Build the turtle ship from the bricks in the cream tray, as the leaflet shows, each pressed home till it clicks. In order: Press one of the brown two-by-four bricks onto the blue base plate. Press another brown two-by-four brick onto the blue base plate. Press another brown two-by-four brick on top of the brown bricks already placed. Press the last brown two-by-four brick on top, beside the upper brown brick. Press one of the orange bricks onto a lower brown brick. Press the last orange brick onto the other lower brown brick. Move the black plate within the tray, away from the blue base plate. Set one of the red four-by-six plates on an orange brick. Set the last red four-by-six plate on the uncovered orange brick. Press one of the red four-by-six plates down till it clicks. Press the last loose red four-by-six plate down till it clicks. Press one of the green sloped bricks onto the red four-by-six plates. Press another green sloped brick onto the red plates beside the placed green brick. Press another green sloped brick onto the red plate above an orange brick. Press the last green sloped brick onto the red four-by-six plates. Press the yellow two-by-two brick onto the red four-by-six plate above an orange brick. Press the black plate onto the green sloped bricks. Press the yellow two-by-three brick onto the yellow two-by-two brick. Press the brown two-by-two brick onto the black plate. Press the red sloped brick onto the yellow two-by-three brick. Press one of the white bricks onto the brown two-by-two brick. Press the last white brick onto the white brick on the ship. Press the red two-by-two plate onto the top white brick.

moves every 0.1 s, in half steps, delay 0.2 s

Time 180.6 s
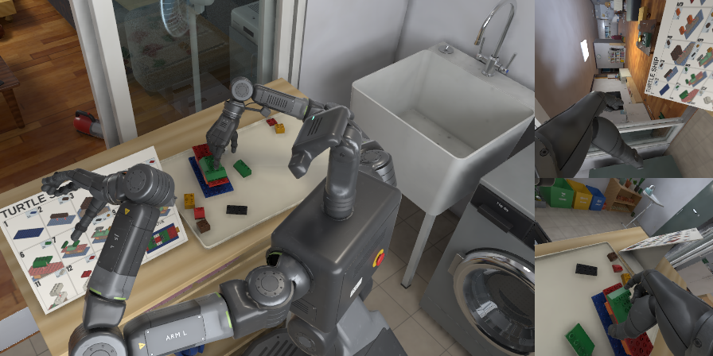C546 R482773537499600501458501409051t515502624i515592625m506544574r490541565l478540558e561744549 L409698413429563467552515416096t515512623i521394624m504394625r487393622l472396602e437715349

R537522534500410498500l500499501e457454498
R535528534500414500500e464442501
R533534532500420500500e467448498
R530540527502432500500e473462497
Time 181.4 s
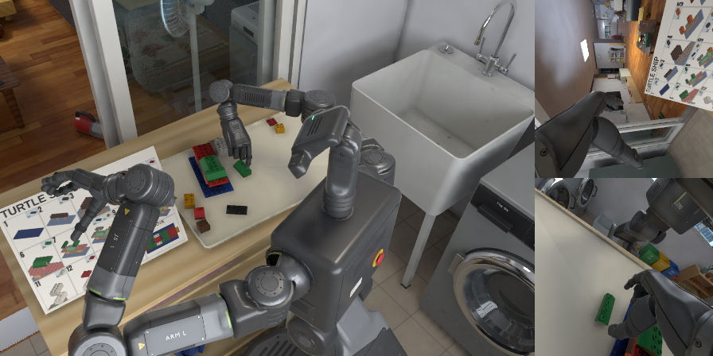C546 R493786549500600500556500417051t515502624i515592625m506544574r490540566l479539559e548732547 L409698413429563467552515416096t515512623i521394624m504394625r487393622l472396602e437715349

R502506500
hold
hold
hold
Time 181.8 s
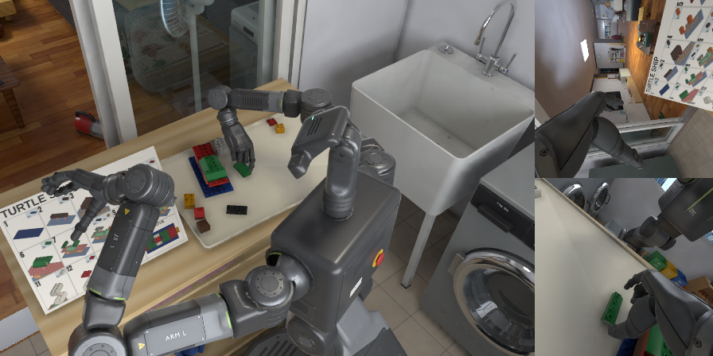C546 R494788549500600500558500419051t515502624i515592625m506544574r490540566l479539559e548731547 L409698413429563467552515416096t515512623i521394624m504394625r487393622l472396602e436715349

R500506500
R500516500
R500526500
R502528500
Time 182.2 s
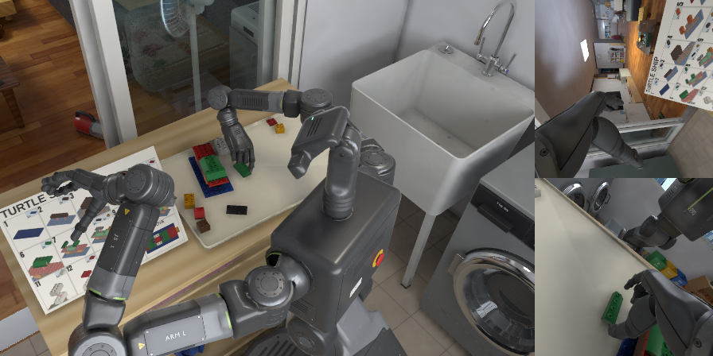C546 R493789549500600500558500419051t515502624i515592625m506544574r490540566l479539559e548731547 L409698413429563467552515416096t515512623i521394624m504394625r487393622l472396602e436715349

R502524500
R502514500
R502506500
hold
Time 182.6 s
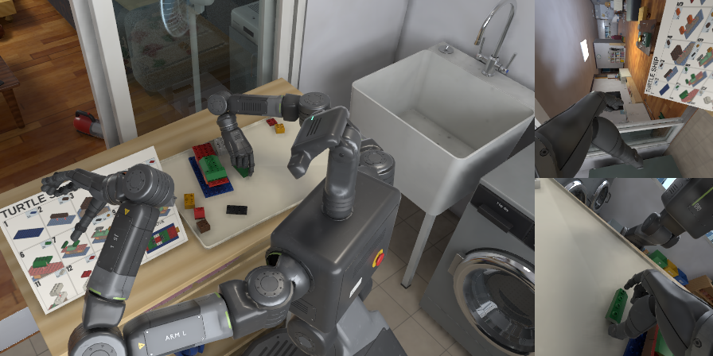C546 R493794549500600500558500419051t515502624i515592625m506544574r490540566l479539559e547734546 L409698413429563467552515416096t515512623i521394624m504394625r487393622l472396602e436715349

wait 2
Rt500505500i500495500
hold
Ri500495500
Rt500504500i500495500
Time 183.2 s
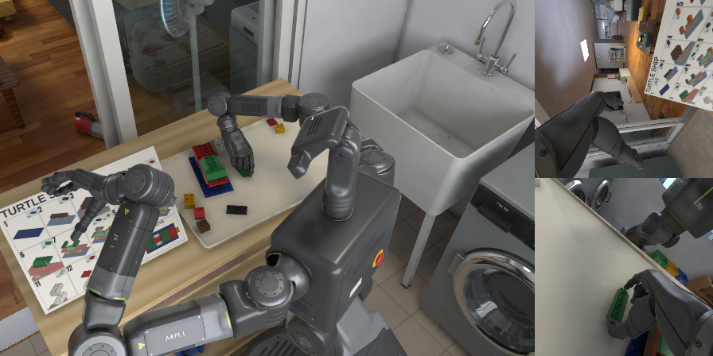C546 R493794549500600500558500419048t515504624i515589625m506544574r490540566l479539559e547734546 L409698413429563467552515416096t515512623i521394624m504394625r487393622l472396602e436715349

Rt500504500i500495500
Rt500504500i500495500
Rt500502500i500498500
Rt501508500i501491500m500500498r500500498l500501499
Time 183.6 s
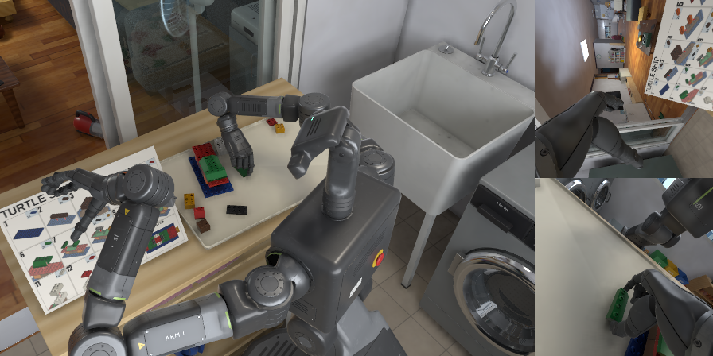C546 R493794549500600500558500419041t515508624i515584625m506544574r490540566l479539559e547734546 L409698413429563467552515416096t515512623i521394624m504394625r487393622l472396602e436715349

Rt501515499i501485499m500500497r500500497l501500497
Rt501518498i502483498m500500497l501501497
R502492500t501519498i502482498m500500497r500500497
R502482500m500500497r500500497l501500498
R498466500500504500500m500500497l500500498
R494450499500514500500m500500497r500500497l500500498
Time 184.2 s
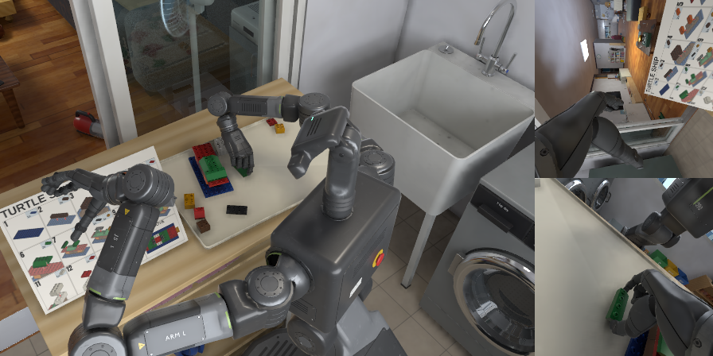C546 R493794549500600500558500419039t515509624i516582626m506544570r490540563l479540556e547734547 L409698413429563467552515416096t515512623i521394624m504394625r487393622l472396602e436715349

R485438499500528500500
R478436500500542500500m500500497r500500497l500501498
R468438502500558500500e503474504
R462446503500568500500m500500497r500501498l500501498e509478502
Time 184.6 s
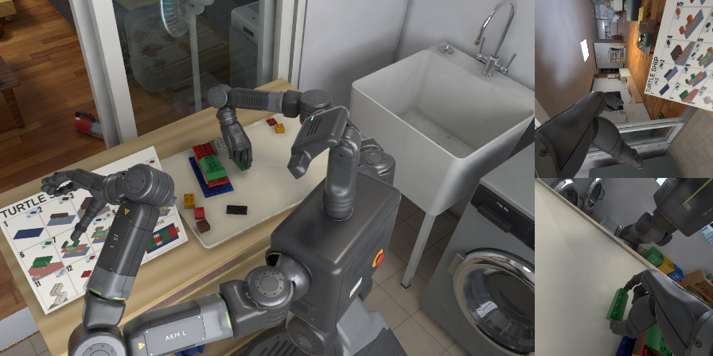C546 R491783549500600500544500410039t515509624i516582626m506544566r491540559l479540554e548730547 L409698413429563467552515416096t515512623i521394624m504394625r487393622l472396602e436715349

R458452502500576500500e515484505
R456456503500582502500e524486510
R456464503500584500500i501482498m500501499r499501499l500501499e531492510
R454470503500586502500e535488514
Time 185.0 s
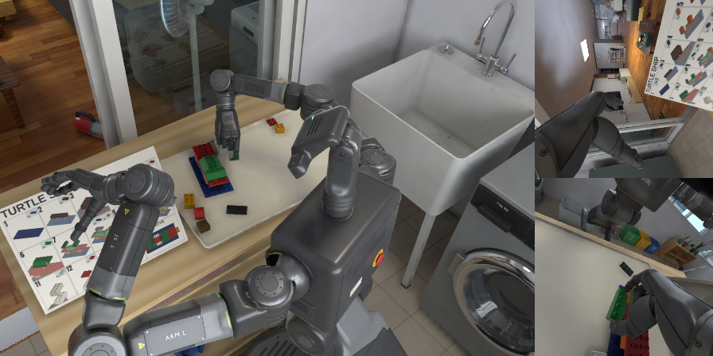C546 R484774550501600500504500400039t515509624i516582626m506544564r491541557l479541552e550726548 L409697413429563467552515416096t515512623i521394624m504394625r487393622l472396602e437715349

R454478503500586502500
R454482503500586502500r500502499
R456490503500584500500
R456498503500582500500
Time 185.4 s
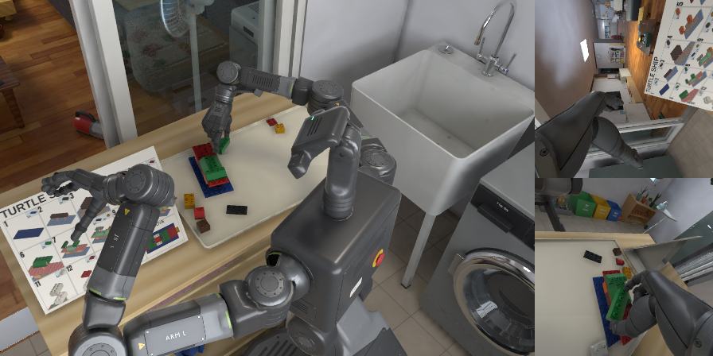C546 R474769550500600500450500413039t515509624i515582625m506545563r490542557l478542551e557725551 L409698413429563467552515416096t515512623i521394624m504394625r487393622l472396602e437715349

R460512502500572502500
R467522500500558502500e517494503
R480528500500540502500
R490524500500522502500
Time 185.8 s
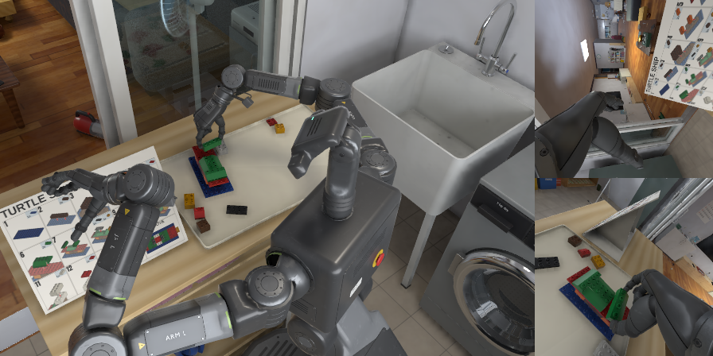C546 R466770551500600500414500449039t515509624i515582625m506545563r490543556l478542551e561724552 L409698413429563467552515416096t515512623i521394624m504394625r487393622l472396602e436715349

R498516500
R502508500502502500500
hold
hold
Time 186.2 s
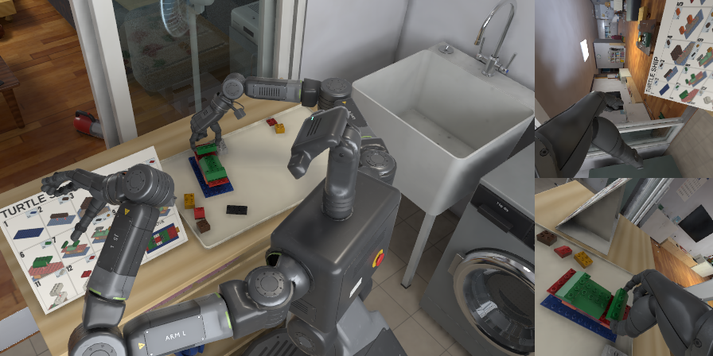C546 R463775551500600500408500462039t515509624i515582625m506545563r490543556l478542551e561724552 L409698413429563467552515416096t515512623i521394624m504394625r487393622l472396602e436715349

hold
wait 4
R502510498498500500500
R504522497496500501500t502518499
R504528497
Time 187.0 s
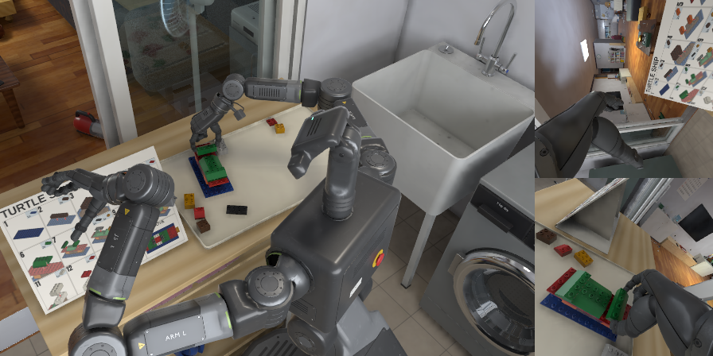C546 R464775551500600500408500462039t515509624i515582625m506545563r490543556l478542551e561724552 L409698413429563467552515416096t515512623i521394624m504394625r487393622l472396602e436715349

R502522500
R502512498
R503506495
R504504497
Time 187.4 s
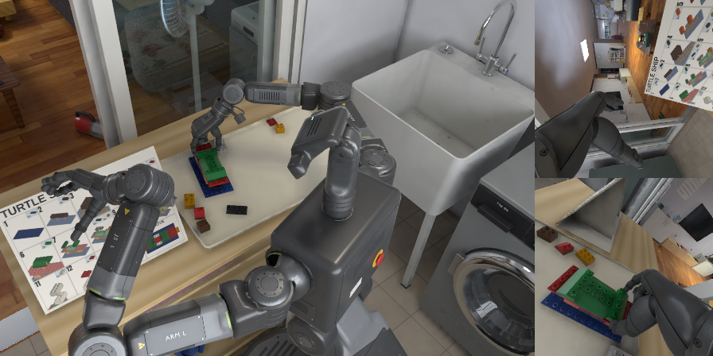C546 R464780550500600499408499462040t516509625i515582625m506545563r490543556l478542551e561727552 L409698413429563467552515416096t515512623i521394624m504394625r487393622l472396602e436715349

R504506499
hold
hold
hold
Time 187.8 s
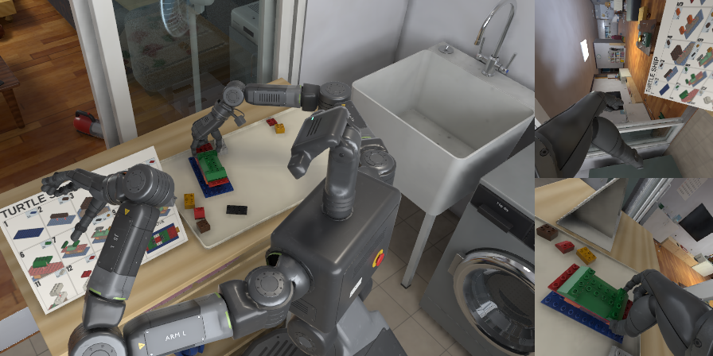C546 R464781550500600499408499462040t516509625i515582625m506545563r490543556l478542551e561727552 L409698413429563467552515416096t515512623i521394624m504394625r487393622l472396602e436715349

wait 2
R504506499t502529495i502472495
R504510499t503539491i504462490
R504516499500500498500t503540490i504462489
R504520499t503540490i504461489
R504526499501500496500i504460489
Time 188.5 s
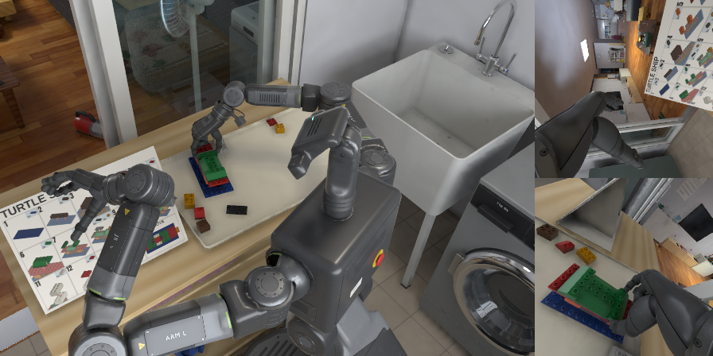C546 R464781550500600499408499462038t515510624i515582625m506545563r490543556l478542551e561728552 L409697413429563467552515416096t515512623i521394624m504394625r487393622l472396602e436715349

R504530501i505461489
R505534503
R507538503
hold
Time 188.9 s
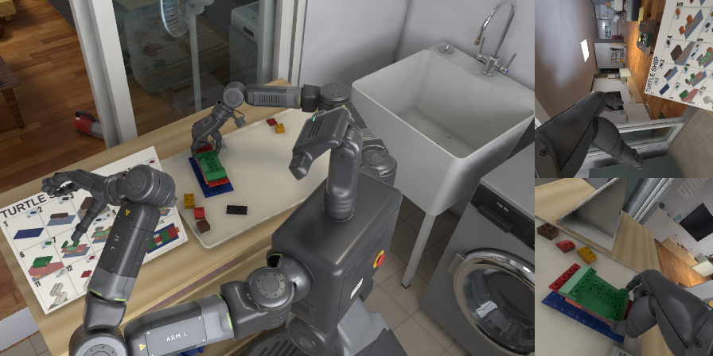C546 R464781550500600500408500462039t514510624i513581625m506545563r490543556l478542551e561728551 L410697412429562467552515416096t515512623i521394624m504394625r487393622l472396602e436715349

R507532503
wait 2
R505528503t504535493i506467492
R505520503498500498500t503531495i505471495
R505512503t503528496i504474496
R506508501498500500500t502525497i502476496
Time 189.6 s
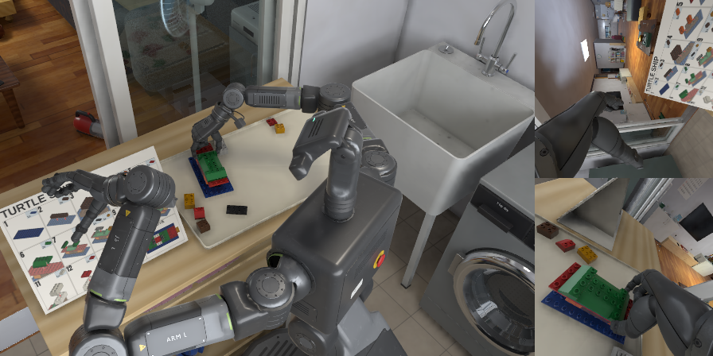C546 R464782550500600500408500462039t514510624i514581625m506545563r490543556l478542551e561728551 L410697412429562467552515416096t515512623i521394624m504394625r487393622l472396602e436715349

R504506501t501524497i502477496
R504504501t501522498i502478497
R504502501i502479497
Rt501521498i502480497
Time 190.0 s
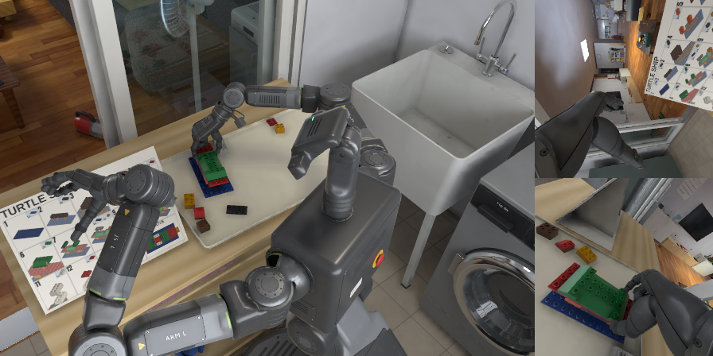C546 R464782550500600499408499462039t515509624i515582625m506545563r490543556l478542551e561728552 L409698413429563467552515416096t515512623i521394624m504394625r487393622l472396602e436715349

hold
Rt501520498
Ri502480498
R502498500t501515499i502485499
Rt500505500i500495500
R504500499t500499500i499500500
R504498499t500499500i500501500
R504496501t500498500i500502500
R502486500t500498500i500502500
R504476501t500495500i500505500m500500502r500499501l500499501
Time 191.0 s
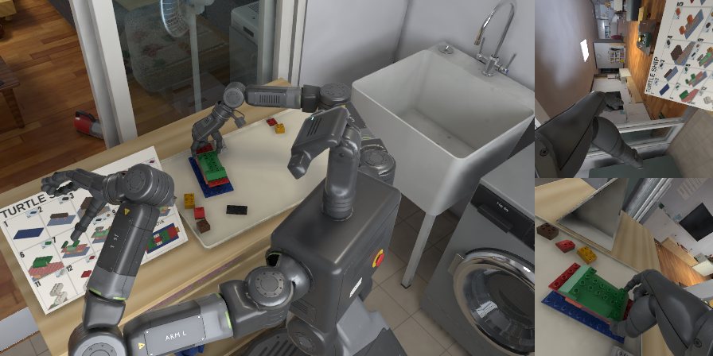C546 R464782550500600499408500462042t515508624i514585625m506545563r490543556l478542551e562728552 L409698413429563467552515416096t515512623i521394624m504394625r487393622l472396602e436715349

R507458503i500506500m500499506r500499502l500500503
R516446511500502502500r500498506l500498505
R536444528500504502500i500502500m500500506r500499504l500499503
R560454547500506500500m500500506r500499507l501498505
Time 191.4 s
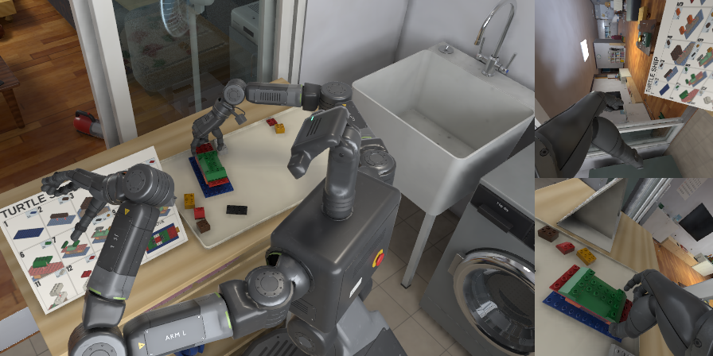C546 R465777551500600499408500462049t515503624i514590625m506544567r490542557l478541553e563726552 L409698413429563467552515416096t515512623i521394624m504394625r487393622l472396602e436715349

R582472566500506498500i501499500r500499505e566488505
R597484577500508500500l501499503e574492506
R606498585500508500500m500500501l500500502e580498501
R611510588500510500500e581508496
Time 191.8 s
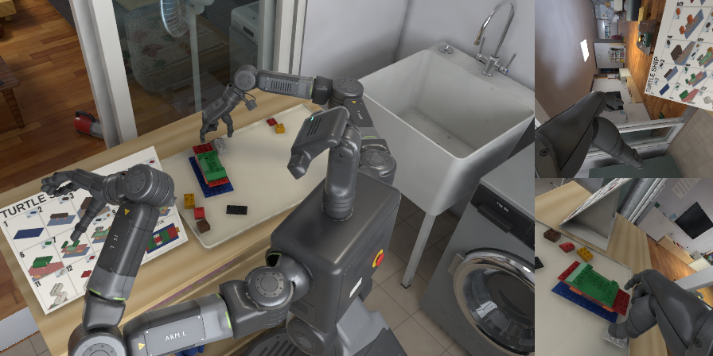C546 R476769560500600499406500465050t515503624i515591625m506544573r490540565l479539558e575723553 L409697413429563467552515416096t515512623i521394624m504394625r487393622l472396602e437715349

R614516592500510500500e572506494
R613526590500510498500
R611532590502510498500
R609540587502510500500
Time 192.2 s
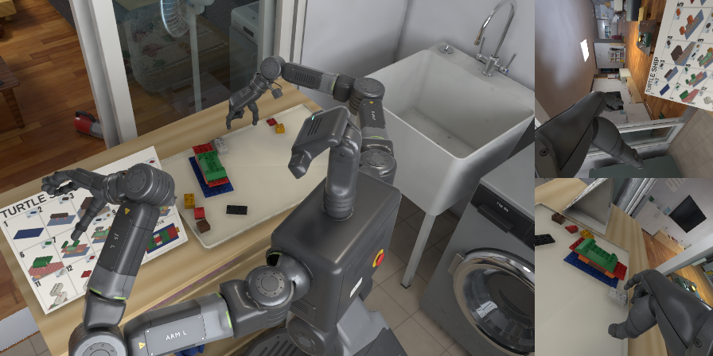C546 R497771578499600499404499472049t515503624i515590625m506544574r490540566l478539560e589725553 L410697413429562467552515416096t515512623i521394624m504394625r487393622l472396602e436715349

R601546580502508500500
R589550570500508500500
R568548554
R548544537502504498500
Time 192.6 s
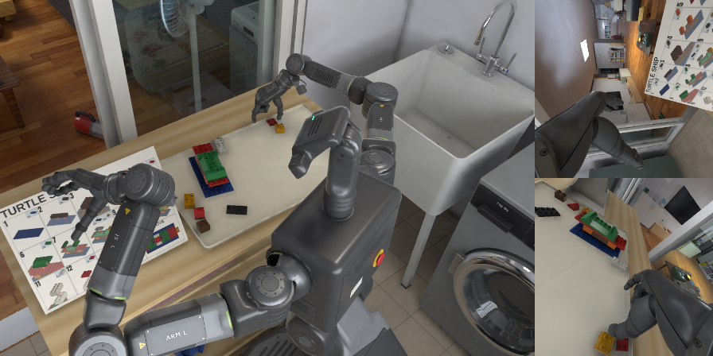C546 R517779595500600500403500477049t515503624i515590625m506544574r490540566l478539560e596728551 L410697413429562467552515416096t515512623i521394624m504394625r487393622l472396602e436715349

R524530518
R509518506
R502508500500500500500e498496500
hold
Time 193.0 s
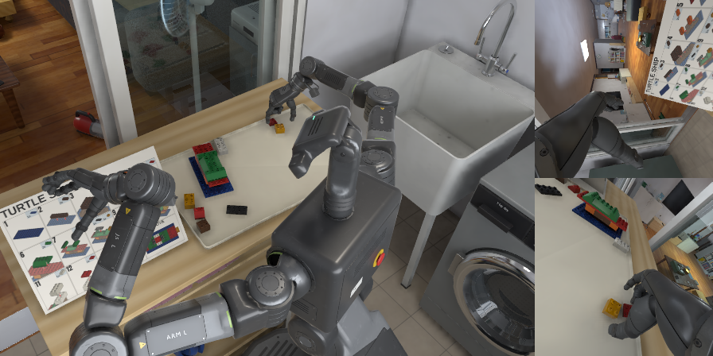C546 R525787602500600500402500480049t515503624i515590625m506544574r490540566l478539560e596730551 L410697413429562467552515416096t515512623i521394624m504394625r487393622l472396602e436715349

hold
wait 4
R497496496
hold
hold
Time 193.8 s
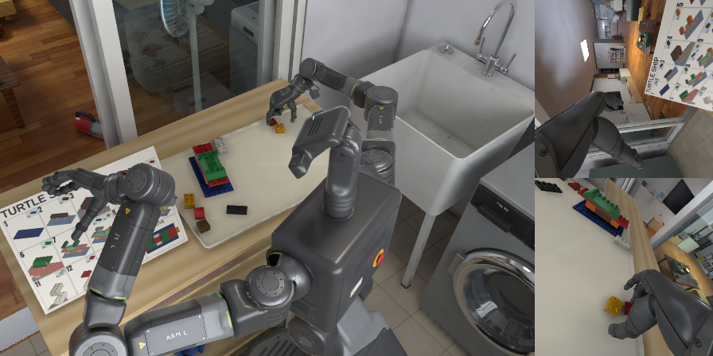C546 R526788602500600500402500480049t515503624i515590625m506544574r490540566l478539560e596729551 L410697413429562467552515416096t515512623i521394624m504394625r487393622l472396602e436715349

hold
R497512496t501503500i500497500
R497526496t501508500i500492500
R497532496t501512500i500488500
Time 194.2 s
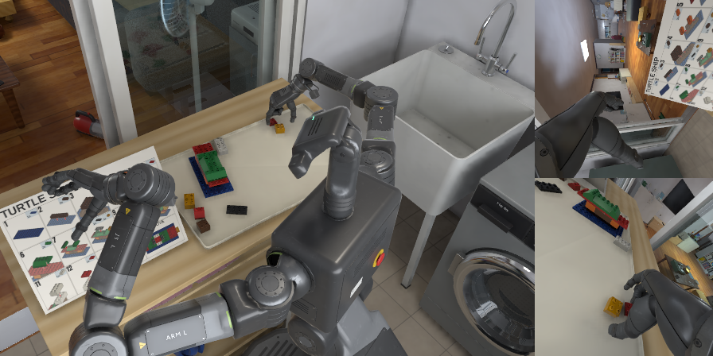C546 R525789602500600500402500480048t515504624i515589625m506544574r490540566l478539560e596730551 L410697413429562467552515416096t515512623i521394624m504394625r487393622l472396602e436715349

R500526498t500512500i500489500
Rt500502500i500498500
R502504498t500507499i500493499m500500499r500500499l501500499
Rt500501500i500498500m500500501r500500501l501500500
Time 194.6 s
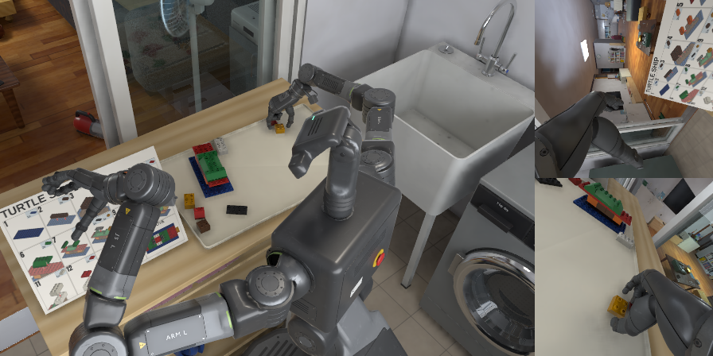C546 R525794601500600500402500480031t515515624i515578625m506544574r490540566l478539560e595732551 L410697413429562467552515416096t515512623i521394624m504394625r487393622l472396602e436715349

Rt500503500
Rt500504500i500495500m500499500r499500500
Rt500504500i500496500m499500500r499500500
Rt500504500i500495500m499500500
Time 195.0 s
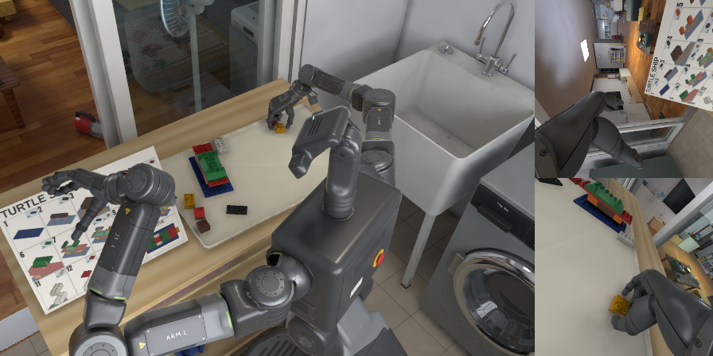C546 R525794601500600500402500480027t515518624i515575625m506544574r490540566l479539560e595732551 L410697413429562467552515416096t515512623i521394624m504394625r487393622l472396602e436715349

Rt500504500i500496500m500501500
Ri500496500r501500500
Rt500504500i500495500
Rt500504500i500496500
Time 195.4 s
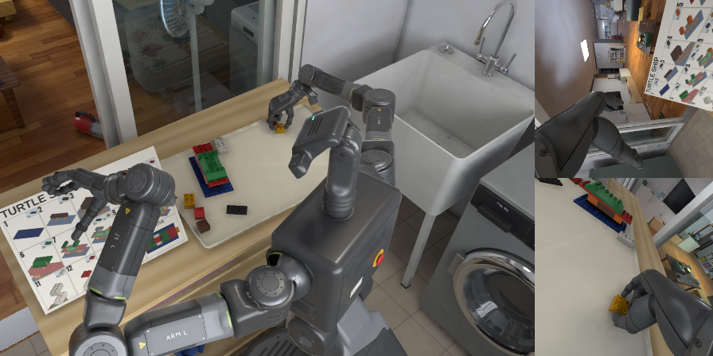C546 R525794601500600500402500480019t515523624i515569625m506544574r490540566l479539560e595732551 L410697413429562467552515416096t515512623i521394624m504394625r487393622l472396602e436715349

Rt500501500i500498500
Rt500505499i500494499r500500499l500500499
Rt500511497i501488496m500500497r500500497l500500497
Rt501517496i502483495
R500492498m500500497r500500497
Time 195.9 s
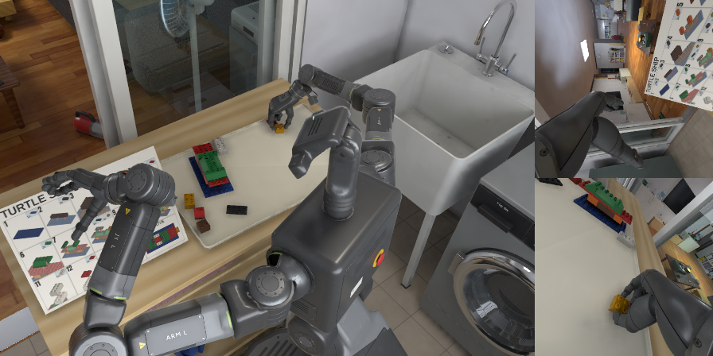C546 R525794601500600500402500480016t515524624i515567625m506544573r491540565l479539559e595732551 L410697413429562467552515416096t515512623i521394624m504394625r487393622l472396602e436715349

R500482498t501518496m500500497r500500497l501501498
R493468493m500500497l501501498
R481454487i502484495m500500497r499500497l501501498
R461448475500496500500t501516496m500500497r499500497l500500498
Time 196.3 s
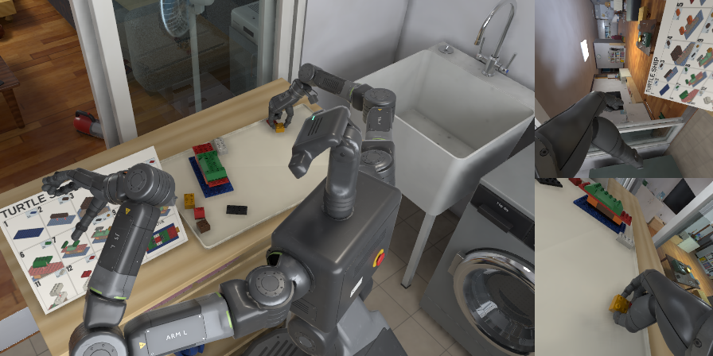C546 R524791601500600500402500480015t515525624i515566625m506544569r491540561l479540556e596731551 L410697413429562467552515416096t515512623i521394624m504394625r487393622l472396602e436715349

R438446463500494500500
R417452449500492500500i503483495m500500497r500501497l500500498
R398456438500492500500e459484508
R385462431500490500500m500500497l500501498e443486509
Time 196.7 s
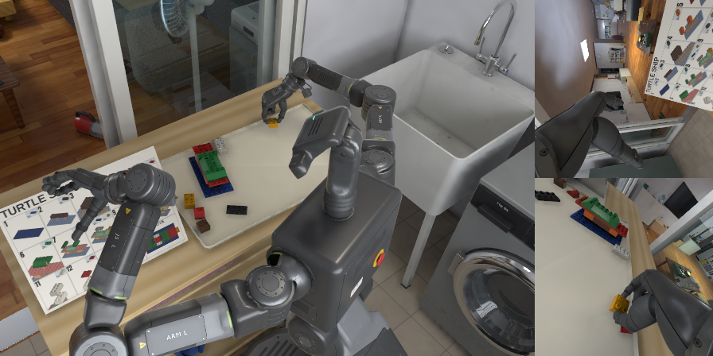C546 R514782595500600500403500477015t515525624i515566625m507544566r490540558l479540553e593729552 L410697413429562467552515416096t515512623i521394624m504394625r487393622l472396602e436715349

R380470426500490500500e431488509
R373476423500490502500m500501498r500501499e420494507
R373482423500490502500e413494503
R373488425500490502500e405496496
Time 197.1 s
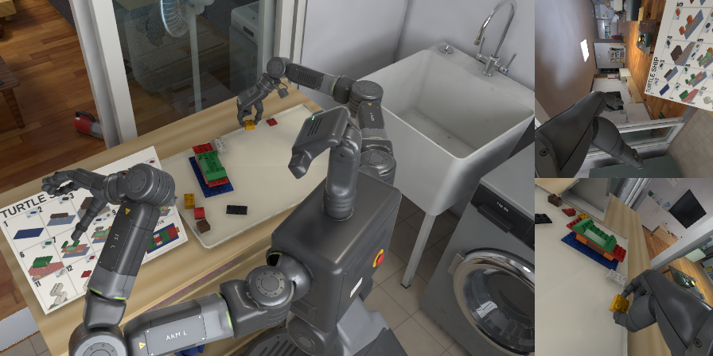C546 R488776579500600500405500470016t515525624i515566625m507545563r490541557l478541552e580726553 L409698413429562467552515416096t515512623i521394624m504394625r487393622l472396602e436715350

R378494426500490500500r499502499l500501499
R391500432500490500500
R412506446500492500500
R440510463
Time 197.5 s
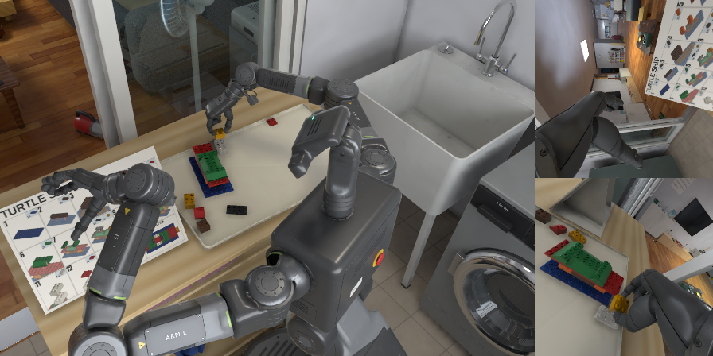C546 R468775567501600499407500464016t515525624i515566625m507545562r490543556l478542551e561726552 L409698413429563467552515416096t515512623i521394624m504394625r487393622l472396602e437715349

R467512478502498502500
R488508490
R497504496
hold
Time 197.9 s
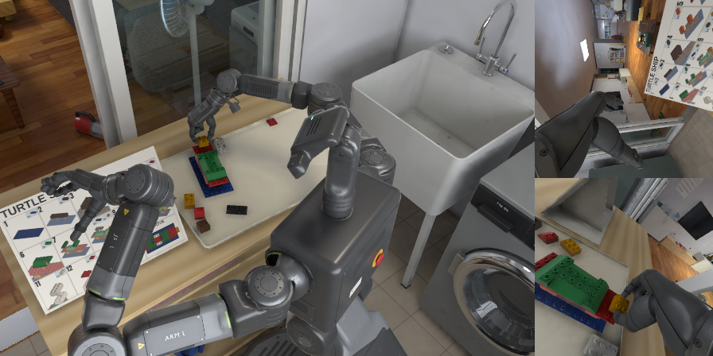C546 R459778561500600500408500462016t515525624i515566625m507545562r490543556l478542551e554727549 L409698413429563467552515416096t515512623i521394624m504394625r487393622l472396602e437715349

hold
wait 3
R504498501
R506498501
hold
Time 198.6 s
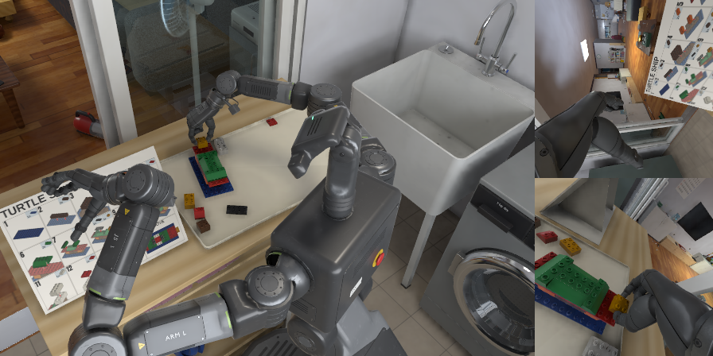C546 R459778561500600500407500462016t515525624i515566625m507545562r490543556l478542551e554728549 L409698413429563467552515416096t515512623i521394624m504394625r487393622l472396602e437715349

hold
hold
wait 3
R500502498498500498500
R500508498
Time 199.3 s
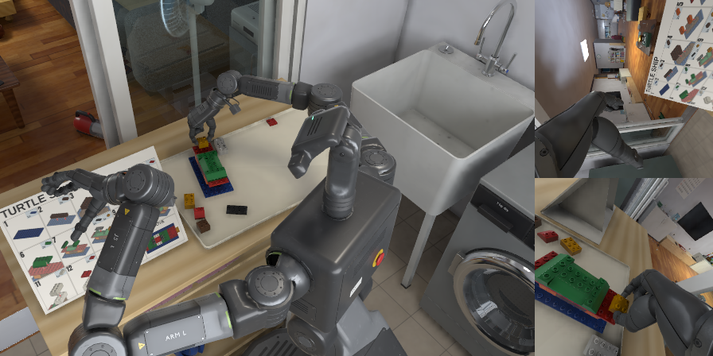C546 R460778562500600500407500462016t515525624i515566625m507545562r490543556l478542551e554728550 L409698413429563467552515416096t515512623i521394624m504394625r487393622l472396602e437715349

R500514498
R502512500
hold
R504502499
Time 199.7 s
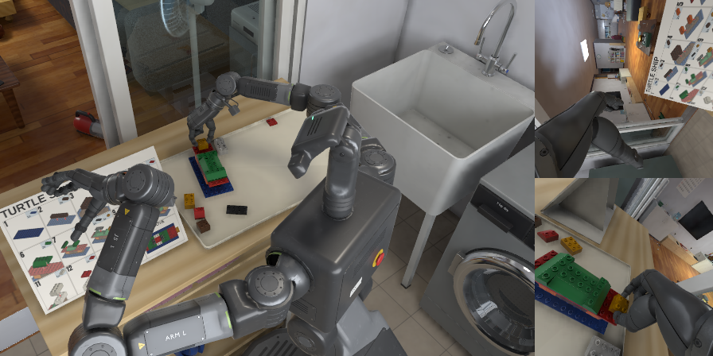C546 R459780561501600499408500462016t515525624i515566625m507545562r490543556l478542551e553729549 L409698413429563467552515416096t515512623i521394624m504394625r487393622l472396602e437715349

hold
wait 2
R504504499t503526491i504475491m500500501r500500501l501499501
R504510499500500498500t504535486i506466485
R504514499t504536485i506465484
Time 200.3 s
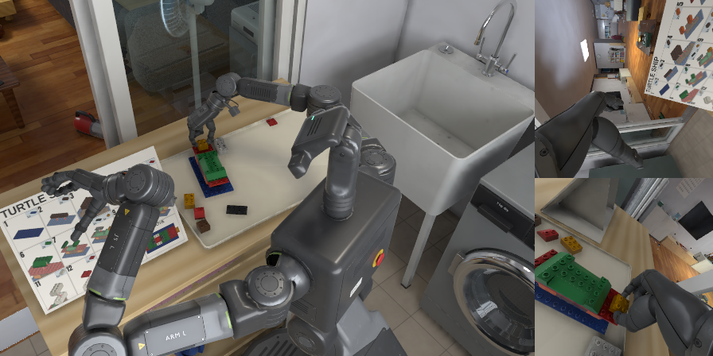C546 R459780561501600499407500462016t515525624i515566625m507545562r490543556l478542551e553729549 L409698413429563467552515416096t515512623i521394624m504394625r487393622l472396602e437715349

R504520499t504536485i506464483
R504524499502500498500r500500499l500501499
R504524501m500500499
R504522499
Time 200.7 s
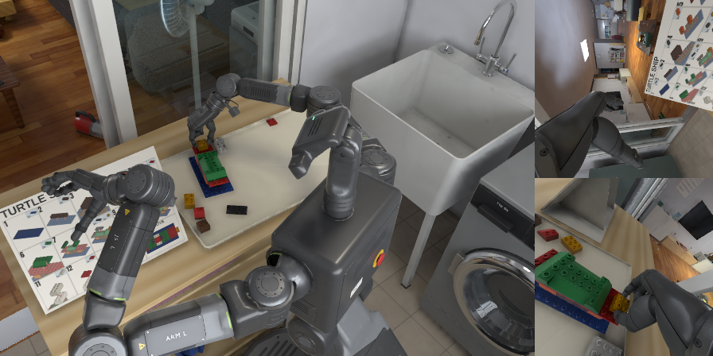C546 R459782561501600499407500462014t515527624i515566625m507545563r490543557l478541552e553730549 L409697413429563467552515416096t515512623i521394624m504394625r487393622l472396602e437715349

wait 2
Rt504533487i505467486
R504516499t504528490i505471489
R504510499t504525492i504474491
R504506499498500498500t503523493i504477492
R504504501t503521494i504478493
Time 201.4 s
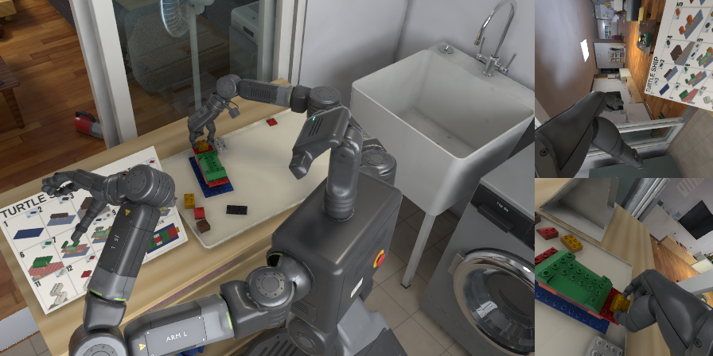C546 R459782561501600500407501462015t515526624i515567625m507545562r490543556l478542551e553730549 L409698413429563467552515416096t515512623i521394624m504394625r487393622l472396602e437715349

R504502499t502520494i502479493
R504502499500500500500t503519494i503480494
Rt503519495i503481494
Rt503518495
hold
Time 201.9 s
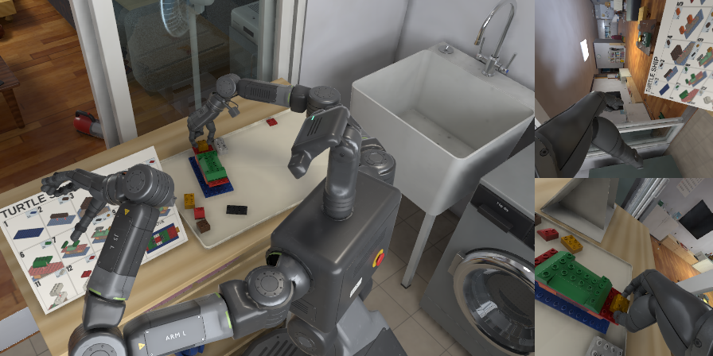C546 R459782561501600499407500462015t515526624i515567625m507545562r490543556l478542551e553730549 L409698413429563467552515416096t515512623i521394624m504394625r487393622l472396602e437715349

Ri502482495
hold
R502498500t501509498i501491498
Rt501500500i501500500
R504498499t501499500i501501500
R504496499t500499500i500501500
R504492499t500498500i500501500
R502486500t500497500i500502500
R502476500t500495500i500506500m500499504r500499504l500498503
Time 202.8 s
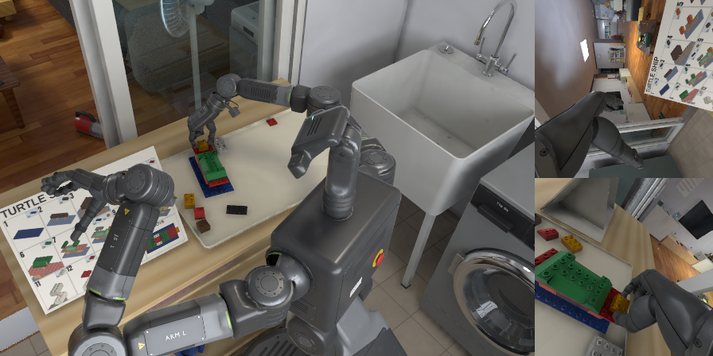C546 R460781561501600499407501462018t515524624i515569626m507545562r490543556l478542551e554729549 L409698413429563467552515416096t515512623i521394624m504394625r487393622l472396602e437715349

R502464500500500502500m500498507l500499503
R502462500m500498508r500498507l501498506
R502468500i500501500m500499507l501499503
R502480498m500500505r500500504
